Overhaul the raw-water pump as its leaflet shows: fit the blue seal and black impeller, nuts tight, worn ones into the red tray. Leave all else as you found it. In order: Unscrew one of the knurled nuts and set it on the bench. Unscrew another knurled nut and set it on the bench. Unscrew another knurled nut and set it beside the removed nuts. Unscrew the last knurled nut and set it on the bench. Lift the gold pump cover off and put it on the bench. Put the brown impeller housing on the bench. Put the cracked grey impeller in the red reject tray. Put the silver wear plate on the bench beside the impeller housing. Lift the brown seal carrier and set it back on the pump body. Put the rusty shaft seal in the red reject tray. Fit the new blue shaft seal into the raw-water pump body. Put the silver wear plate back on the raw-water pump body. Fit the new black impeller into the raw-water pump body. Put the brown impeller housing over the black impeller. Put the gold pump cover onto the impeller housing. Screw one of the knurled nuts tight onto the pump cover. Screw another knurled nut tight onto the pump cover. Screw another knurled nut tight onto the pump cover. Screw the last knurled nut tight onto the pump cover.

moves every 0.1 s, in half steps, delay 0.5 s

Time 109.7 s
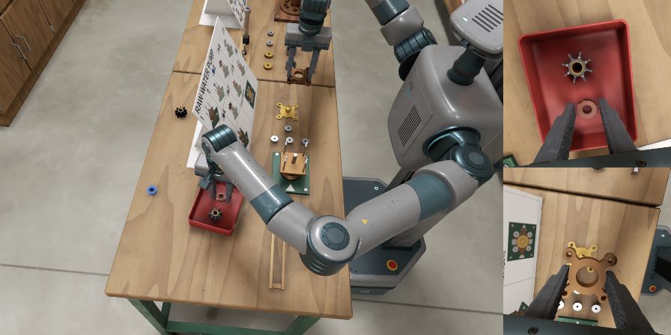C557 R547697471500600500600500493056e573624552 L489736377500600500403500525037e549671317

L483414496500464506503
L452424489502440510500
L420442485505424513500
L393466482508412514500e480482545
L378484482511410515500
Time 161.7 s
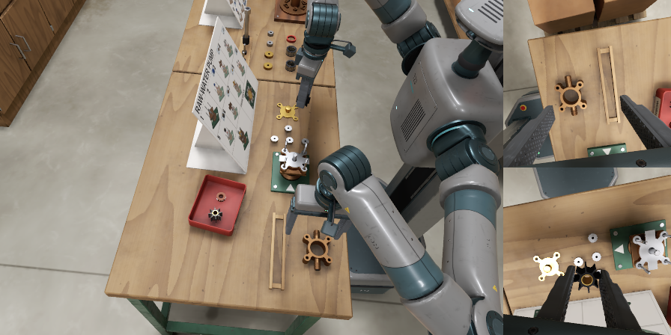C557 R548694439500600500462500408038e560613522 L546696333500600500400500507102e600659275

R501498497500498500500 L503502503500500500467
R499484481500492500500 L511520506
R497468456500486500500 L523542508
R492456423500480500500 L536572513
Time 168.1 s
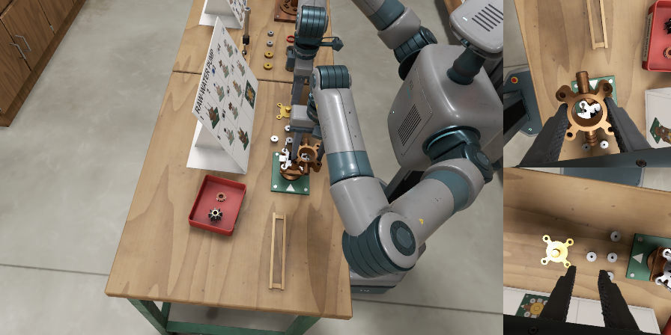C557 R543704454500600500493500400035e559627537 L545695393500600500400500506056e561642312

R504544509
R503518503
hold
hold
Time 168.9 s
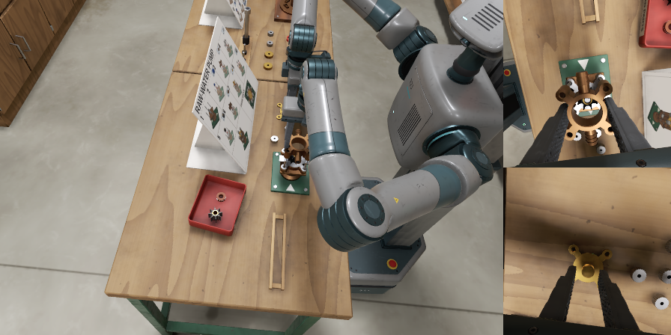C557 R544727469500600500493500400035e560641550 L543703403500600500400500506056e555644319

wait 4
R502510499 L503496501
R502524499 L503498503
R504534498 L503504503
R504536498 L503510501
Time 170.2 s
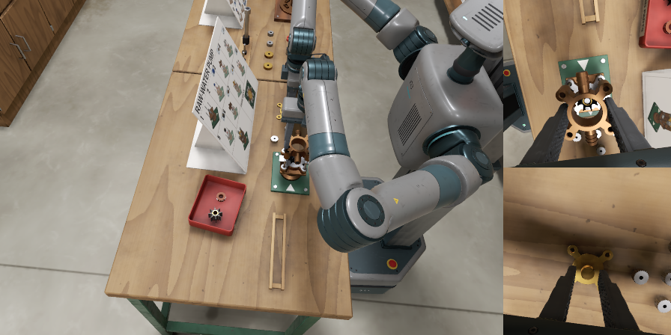C557 R544732469500600500493500400035e558643550 L543704403500600500400500506056e555645319

R503498501500498500465 L502526499e496516500
Le496512502
hold
hold
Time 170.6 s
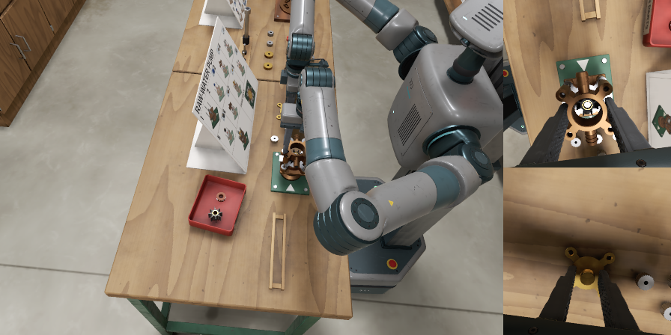C557 R544735469500600500493500400035e557645549 L543712403500600500400500506056e553650319

R502498499
hold
L503498501
hold
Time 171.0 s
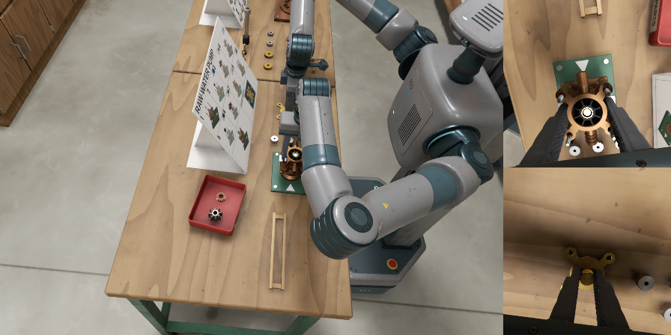C557 R544735469500600500494500400021e557645550 L543716402500600500400500506056e553652319

hold
L503502501500500500511
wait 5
L502500499
hold
R502484499 L502484499
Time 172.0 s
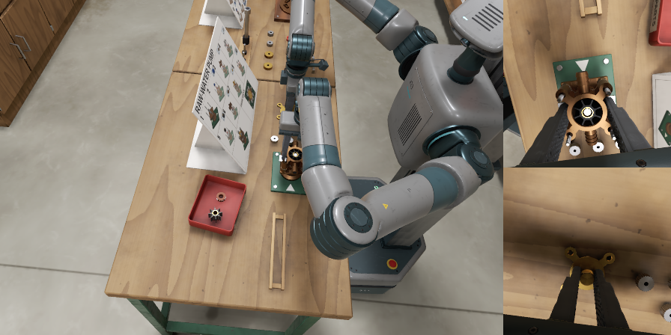C557 R544735469500600500494500400021e557645549 L543716403500600500400500506056e553652319

R502456499 L502458499
R501422493e518454497 L502430499e510458504
R502394480 L504410500500500500500e515448505
R501380456 L505398491e522444500
R502384428 L504388474
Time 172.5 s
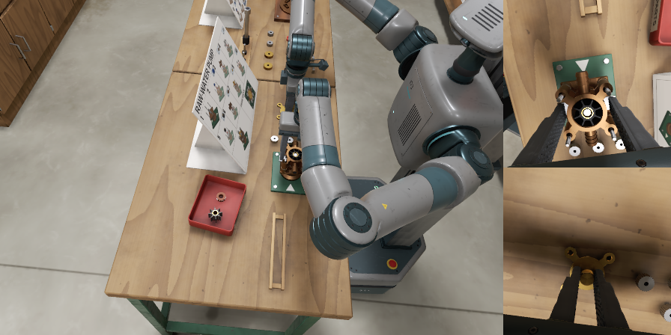C557 R544734469500600500494500400021e557645549 L543716403500600500400500506067e553652319

R500396407 L503398445
R500408392 L504422410
R501416383 L505454381
R500420379 L507480365e573526398
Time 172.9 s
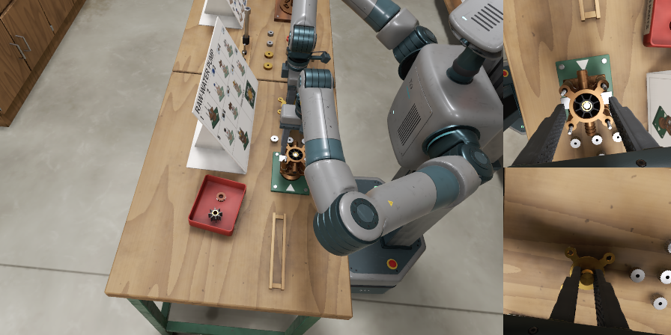C557 R544720466500600500494500400021e560636547 L543703402500600500400500506067e555644319

R500428374 L509498360e578536396
R501438372 L509510360e580544402
R501454367 L508520362e583552407
R500472364 L506526363
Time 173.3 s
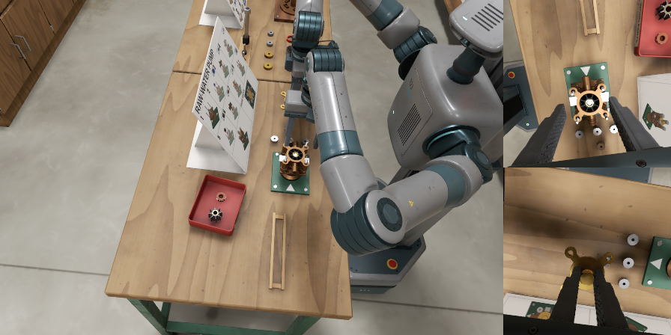C557 R543704449500600500494501400021e557626532 L544689390500600500400500506067e563641310

R500494366 L507528365
R500520374 L509528364
R502542400 L509528375
R502554436 L507524391
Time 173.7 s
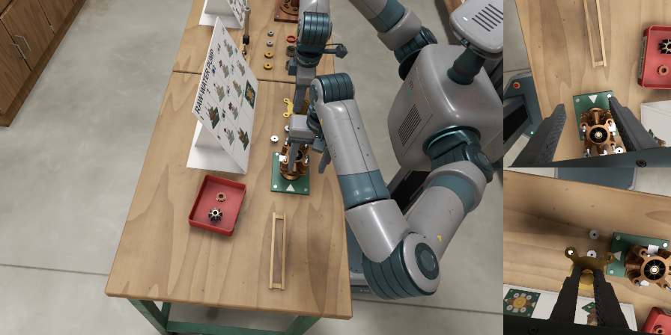C557 R543693428501600501494501400021e555619511 L545690367500600501400500506067e578647292

R501548471 L505516422
L504508457
R501512502
hold
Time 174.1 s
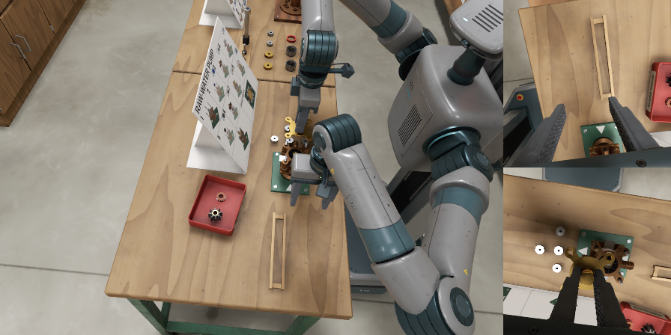C557 R543695406501600501494501400021e552620490 L546695344500600501400500506067e593657280

hold
hold
hold
hold
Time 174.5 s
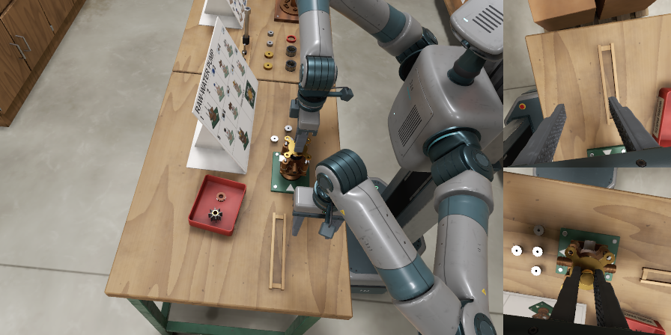C557 R543701402500600500494500400021e551623487 L546698334500600501400500506067e599661275

R502496506 L502496504
L502496506
hold
hold
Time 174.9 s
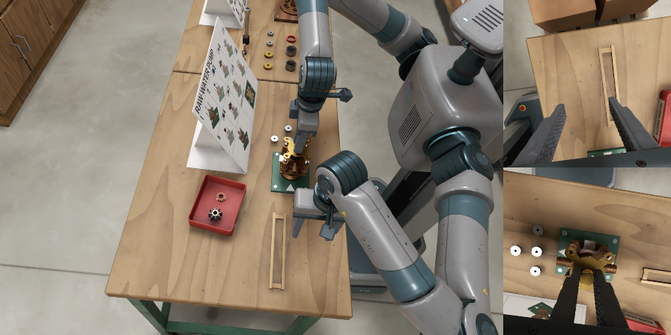C557 R543702402500600500494500400021e550623486 L547698333500600500400500506067e600661275

hold
R503500501
R503502501498502501500
R503508501
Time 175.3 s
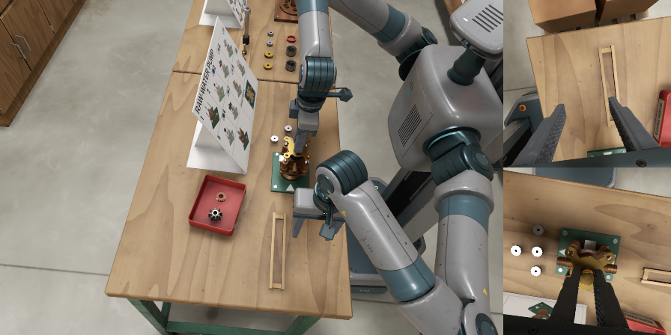C557 R543701403500600500494500400021e550623487 L546698334500600500400500506067e599661276

R503514503
R503522503e495506493
R503530503
R503528501
R503522501
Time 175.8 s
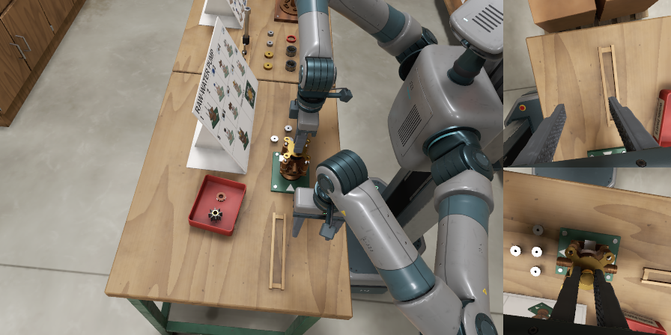C557 R543703403500600500493500400021e550623487 L547698334500600500400500506067e599661276

hold
hold
hold
R503502503500500500512
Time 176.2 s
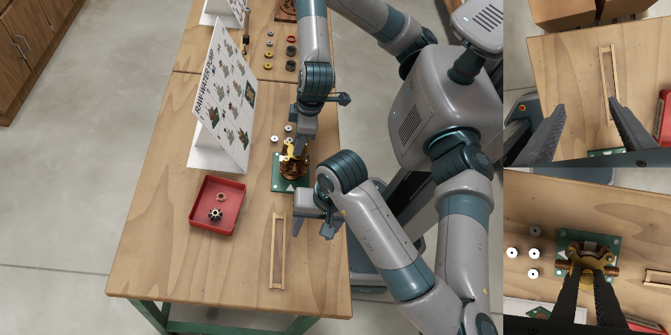C557 R543707403500600500493500400021e550624487 L546698334500600500400500506067e599661276

hold
hold
hold
R501484502501486502500
R501458502501462502500
